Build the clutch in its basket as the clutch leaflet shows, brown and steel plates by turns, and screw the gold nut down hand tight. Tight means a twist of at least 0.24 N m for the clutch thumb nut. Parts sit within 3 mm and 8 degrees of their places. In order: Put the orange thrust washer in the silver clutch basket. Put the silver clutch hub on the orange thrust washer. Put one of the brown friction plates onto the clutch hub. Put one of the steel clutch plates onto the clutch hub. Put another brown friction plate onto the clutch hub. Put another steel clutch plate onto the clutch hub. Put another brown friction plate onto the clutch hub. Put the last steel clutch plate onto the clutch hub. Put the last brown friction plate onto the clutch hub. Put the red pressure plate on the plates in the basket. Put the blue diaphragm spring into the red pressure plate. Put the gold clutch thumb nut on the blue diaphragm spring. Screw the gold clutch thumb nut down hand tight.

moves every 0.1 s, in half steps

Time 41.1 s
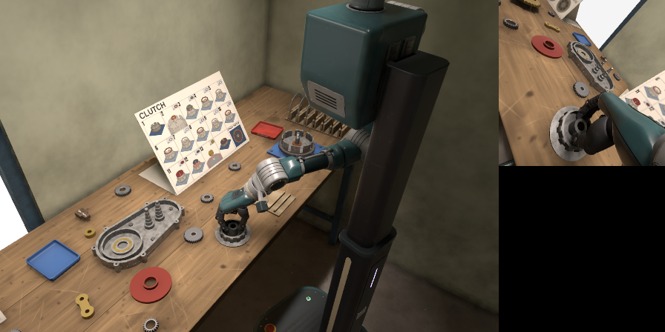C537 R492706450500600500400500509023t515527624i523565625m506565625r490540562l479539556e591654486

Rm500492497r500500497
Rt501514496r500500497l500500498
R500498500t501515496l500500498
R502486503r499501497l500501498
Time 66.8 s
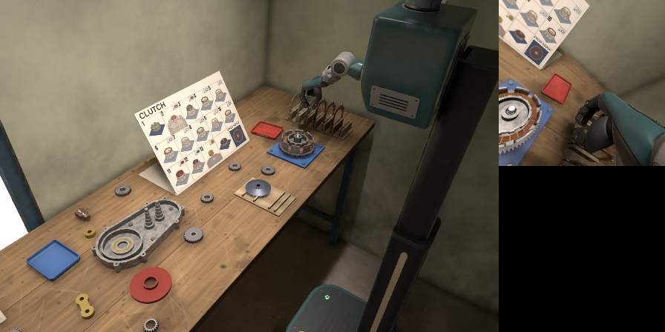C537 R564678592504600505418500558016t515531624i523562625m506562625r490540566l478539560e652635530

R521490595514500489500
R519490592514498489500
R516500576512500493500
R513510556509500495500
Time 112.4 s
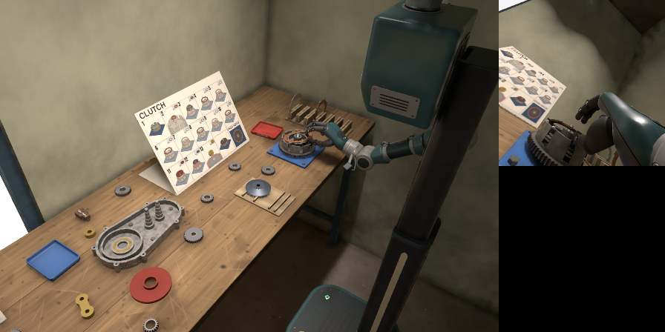C537 R560690553425542552466409524024t515527625i524565626m507566626r490541562l479540556e657641487

R511496491482500474500t500503499i500498499m499499499r500499504l500499503
R509492498481500472500t500508499i500496499m500497499r500499503
R506488508479500470500t500503500i500497500m500497500r500499502
R501482524479500470500t500502500i500499500m500499500
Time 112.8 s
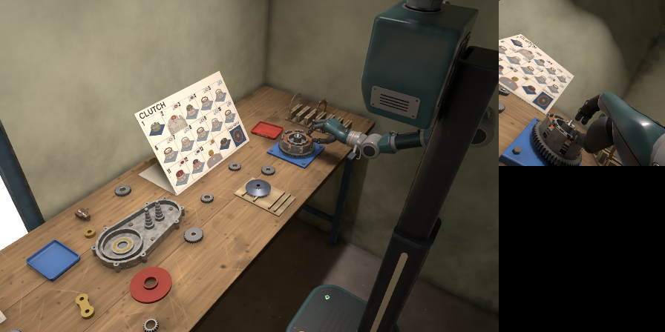C537 R563690552436562545449422536016t515531624i524562625m506563625r490540566l478539559e665636485

R496478537479500470500t500506498i499496499m500496499r500500498l501501499
R492476542479502470500t500501500i500501500m500499500r500500501l501500501
R492476542480502468500i500501500m500500501r500500501
R493478543480500468500m500502501l500500501
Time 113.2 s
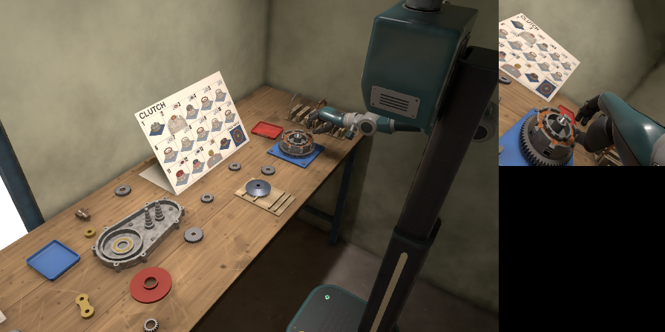C537 R563686560452581534434441547014t515533624i523562625m506561625r490540566l479539560e667635489

R493480543478500469500t500498501
R492482545479500470500
R492484545479500470500
R492484545478500469500
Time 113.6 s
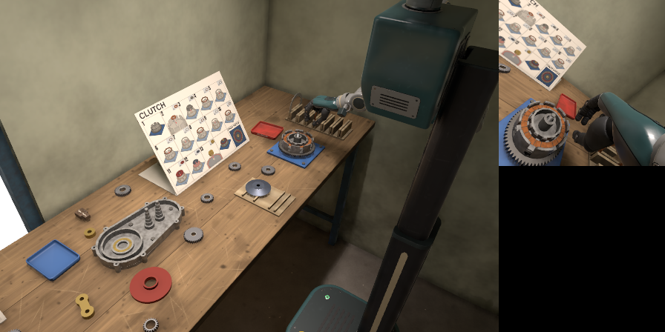C537 R562682569471593520424464553017t515531625i524562625m506563626r490540566l479539560e665636503

R493486543478500469500
R492486542479500470500e470496592
R494488541481500472500e465494588
R495488532483500475500
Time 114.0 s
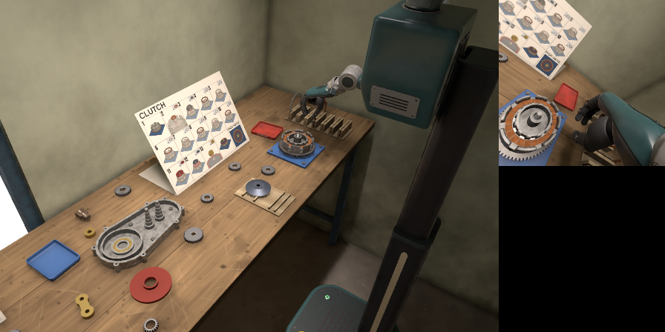C537 R562680578491599506418490557017t515531625i524562625m506563626r490540566l479539560e658636521

R496490524488500481500
R499494511494500489500
hold
hold
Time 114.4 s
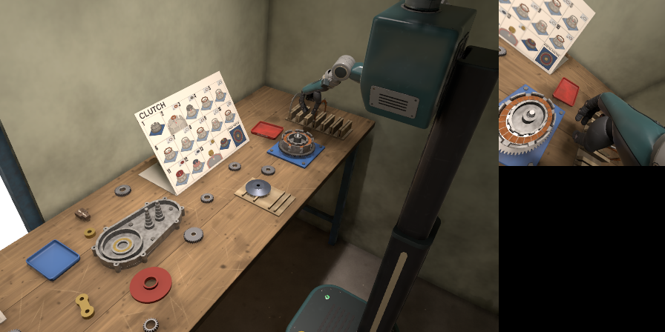C537 R562679581500600500418500557017t515531625i524562625m506563626r490540566l479539560e655634529

hold
R495498519502500499500
R489496544505500496500
R484494571509500495500
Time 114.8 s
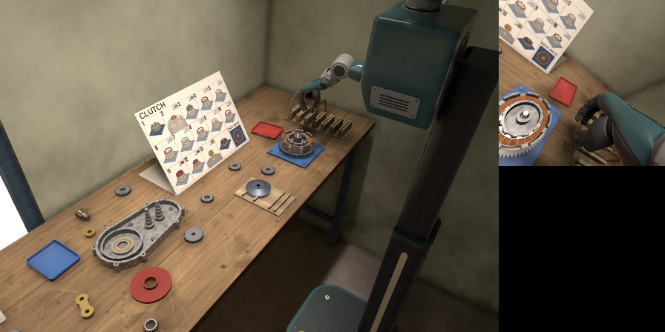C537 R561678586501600501418500557017t515531625i524562625m506563626r490540566l479539560e653634532

R479494587511500494500
R477490597511500494500
R477490600512500493500
R478490598512500493500
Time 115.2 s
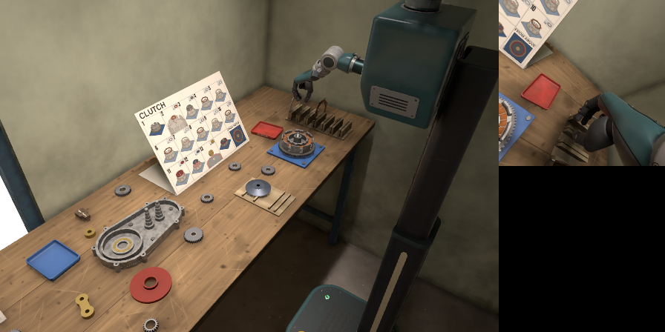C537 R556677606506599508418500557017t515531625i524562625m506563626r490540566l479539560e643632543

R480492594512500493500
R484500576509500495500
R489512554508500497500
R494526528
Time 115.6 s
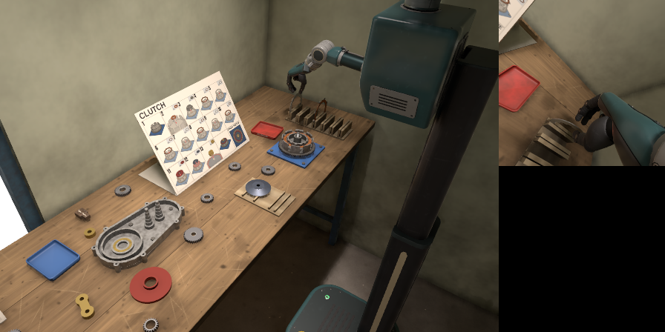C537 R553678623510598514418500557017t515531625i524562625m506563626r490540566l479539560e633630551

R497534510
R500532497502500499500
R502522496
R499512496
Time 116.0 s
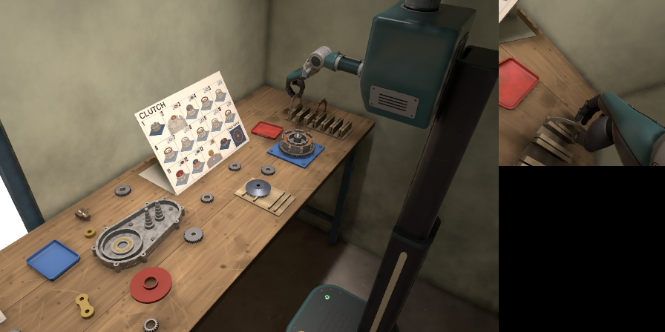C537 R553684625511598515418500557017t515531625i524562625m506563626r490540566l479539560e630631550

hold
R500498497
Rt500504500i500498501m500497500
Rt500506500i500496501m500494500
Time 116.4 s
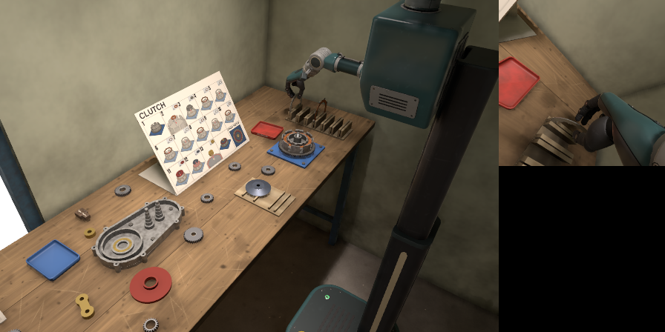C537 R552685625511598515418500557016t515532625i524562625m506562626r490540566l479539560e630631550

Rt500506500i500495500
Rt500506499i500493499m500494499
Rt500505500i500493500m500494500
Rt500505500i500494500m500495500
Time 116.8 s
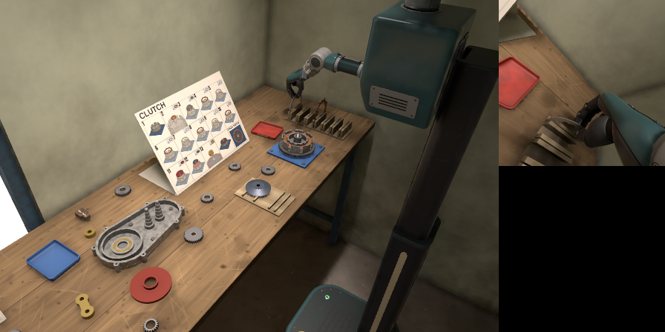C537 R552685625511598515418500557001t515539624i524555626m506555625r490540566l479539560e630631550

Rt500504500i500495500m500496500
Rt500505498i499497498m500498498r500500499
Rt501510496i498495498m500496497r500500497l500500497
Rt502515494i498494497m499494496
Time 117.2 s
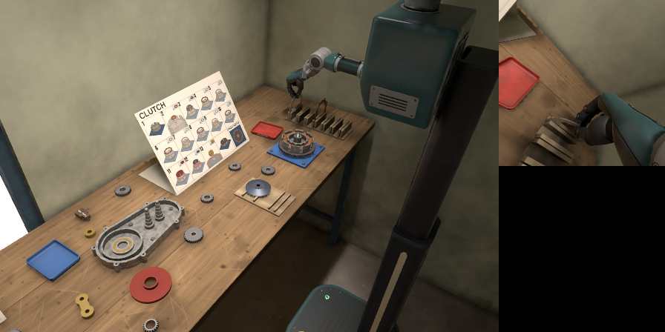C537 R552685625511598515418500557000t515540625i524553626m506553625r490540565l479539559e630631550

Rt502514494r500500497l501500497
Rt501514495i499492497m499493497r500500497l501501498
Rr500500497l501501498
Ri498492497r500500497l500500498
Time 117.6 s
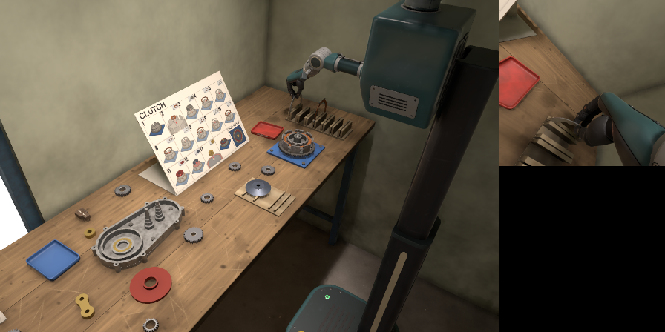C537 R552685625511598515418500557000t515541624i524552626m506553625r490540561l479540555e630631550

R500496497r500500497l500500498
hold
Rr500501497l500501498
hold
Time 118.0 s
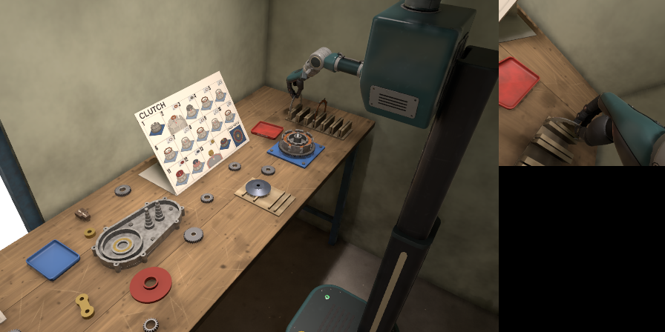C537 R552684625511598515418500557000t515541624i524552626m506552625r491540558l479540553e630631550

hold
R500482497r499501499l500501499
R501466494
R497450487502500503500
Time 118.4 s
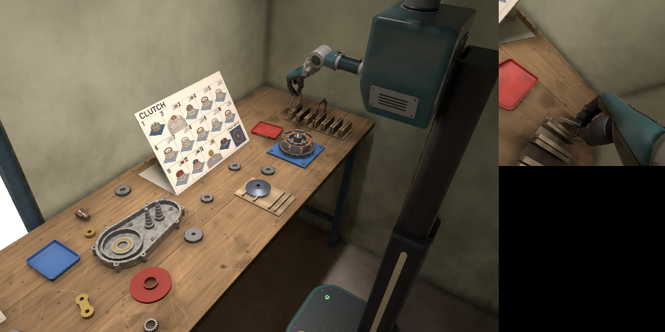C537 R552681625511598516418500557000t515541624i524552626m506553625r490542557l478542552e631630550

R493446475503500508500r500501499l500500499
R483446452507498512500
R474452429510496520500
R471462408513496526500
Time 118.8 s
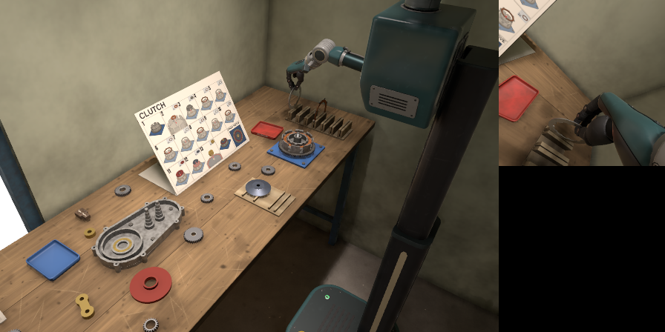C537 R549671616502598520418490556000t515541624i524552626m506553625r490542556l478542551e637632547

R478468400515496529500e540538425
R495480400516496530500
R515492399516496533500
R532500401517494535500
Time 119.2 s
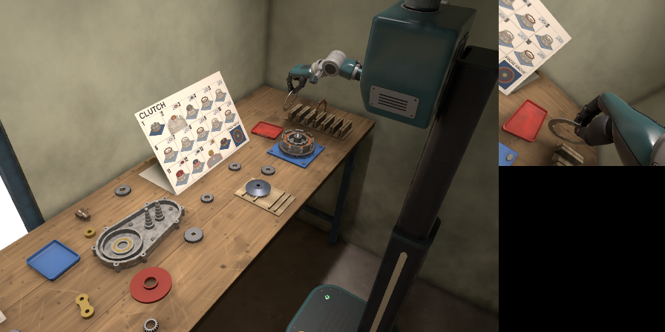C537 R547666597480593531421466551000t515541624i524552626m506553625r490542556l478542551e647639528

R540504402517494535500
R543506403519494534500
R542508401519496534500
R538510406519496534500
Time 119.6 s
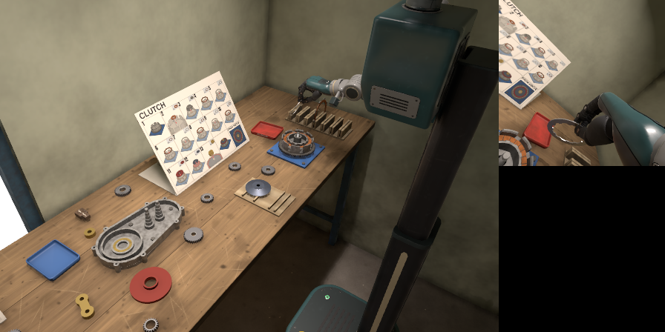C537 R554666577457580541431441542000t515541624i524552626m506553625r490542556l478542551e661639501

R535512414517496535500
R527516433517494535500
R519522452517494535500
R510526467519494534500
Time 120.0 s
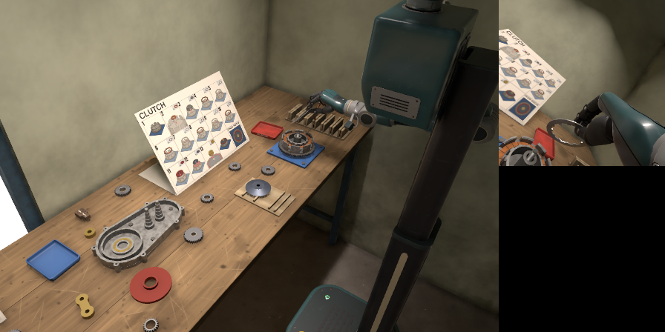C537 R560668563438561548447421531000t515541624i524552626m506553625r490542556l478542551e667635486

R505526473519496534500
R501524476517494535500
R501524476517494535500
R503524478517494535500
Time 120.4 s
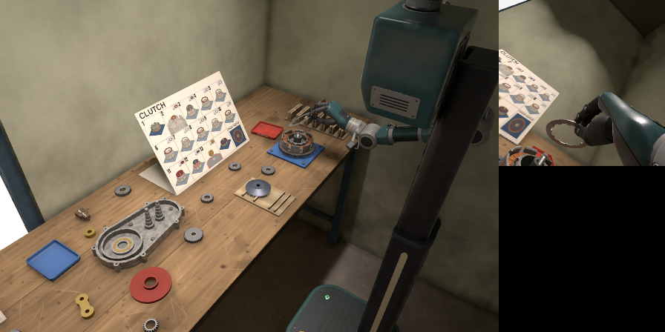C537 R560673558424537552467407519000t515541624i524552626m506553625r490542556l478542551e663638487

R503526478517496532500
R501530482515496529500
R499534483513496526500
R500534490508498517500
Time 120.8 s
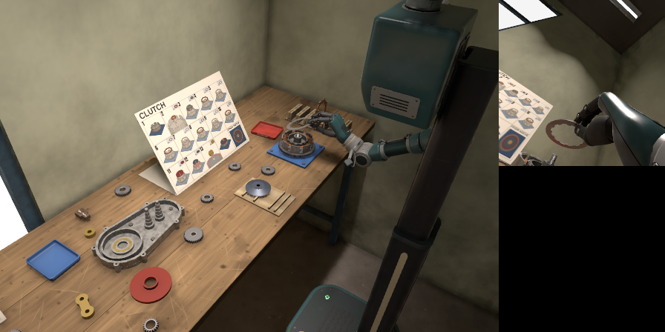C537 R561678554416514553488401508000t515541624i524552626m506553625r490542556l478542551e653644489

R498530494505498506500
R498518497
R499506498m500492496r500501500
R499500498500500500500
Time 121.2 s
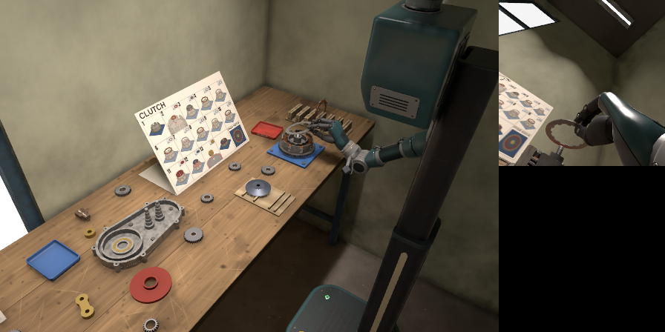C537 R561682554416511553491401505000t515541624i524552626m506553625r490543556l478542551e649646491

hold
R499500498
R497506500501502502500
R496514498500502503500
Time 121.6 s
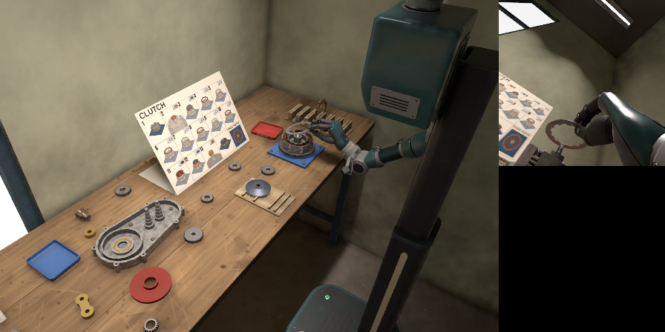C537 R561683554416510553492400505000t515541624i524552626m506553625r490543556l478542551e648646491

R493524498501502504500
R493530498501504504500
R494528499501504504500
R496526498
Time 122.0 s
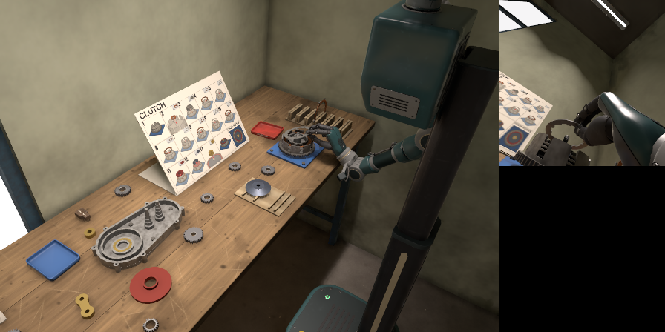C537 R560689554417507555495400505000t515541624i524552626m506553625r490543556l478542551e642649493

R499522498
R500516497
R500510497
R500506497
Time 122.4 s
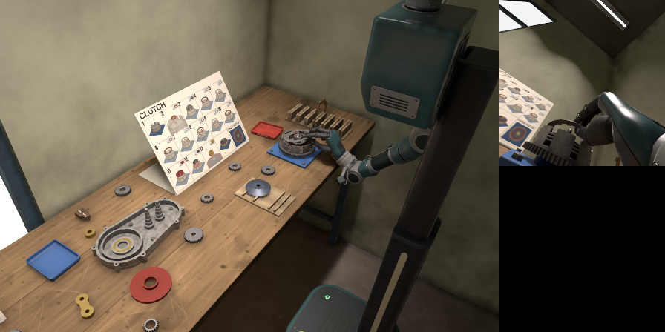C537 R560692554417507555495400505000t515541624i524552626m506553625r490543556l478542551e639650494

hold
hold
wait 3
R500502500
Rt503514495i499493498
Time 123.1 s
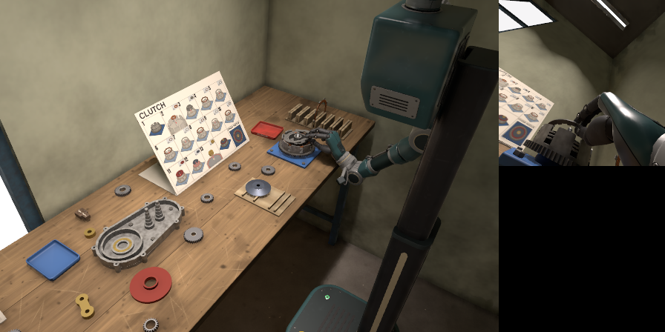C537 R560693554417507555495400505000t515541624i524552626m506553625r490543556l478542551e638650494

hold
hold
hold
hold
R499498498498500497500t501507498i499497499m500496498
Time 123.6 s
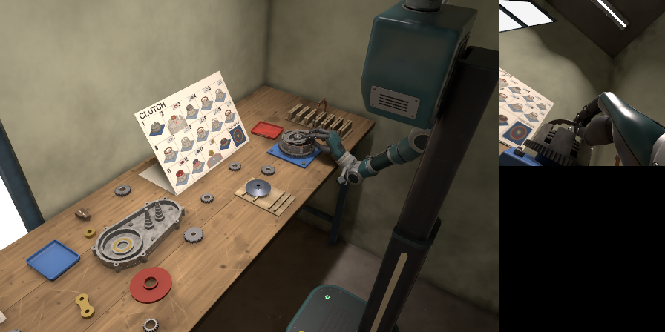C537 R560693554417507555495400505000t516541624i525552626m506553625r490543556l478542551e638650495

R499496498495500491500t499500500i499500500m500499500
R502492499490500485500t500499500i500501500m500501500e545484493
R500488497490500480500t500499500i500502500m500502500
R500488497488498479500t500499500i500502500m500503500
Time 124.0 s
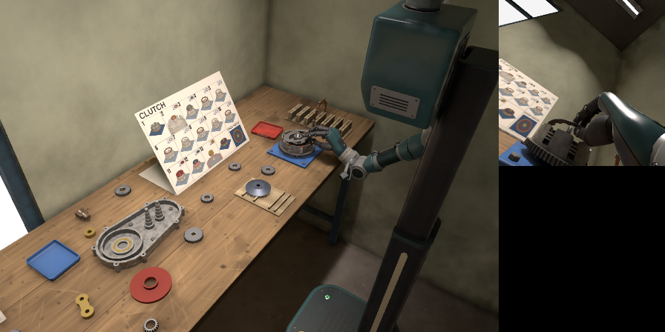C537 R560691554418521554483402512001t515538625i524554626m507554626r490543556l478542551e646647493

R498488497487498477500t500498500i500503500m500503500
R499490498488498479500t500492500i500509500m500508500r500498503l500499503
R499492498490500480500t500490499i500511499m500510499r500497504
R503494498489500483500r500498507l501498506
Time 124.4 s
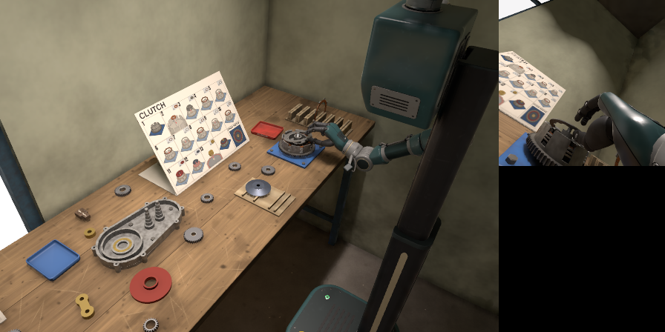C537 R560690554422537551469407520018t515530624i524563626m507563625r490541559l478541553e655643490

R506496495488500481500i500504500m500504500
R509498493484500477500t500498500r500499503l500500503
R511498491482500471500r500500502l500500502
R508502491481500469500r500500502
